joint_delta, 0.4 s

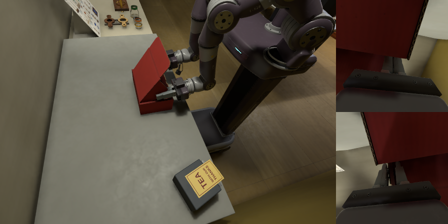R joints -25 38 85 65 25 -86 3, 473 -99 111, 98 0 -19, 0 100 0, 23. L joints -23 52 61 81 23 -92 6, 489 104 107, 98 1 -19, -1 100 -1, 6. Torso joints 772. Base. Camera 615 531 615, -23 -53 -81, -96 27 9

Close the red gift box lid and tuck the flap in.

R649398543632230465457505 L500507499494500500500498 T502
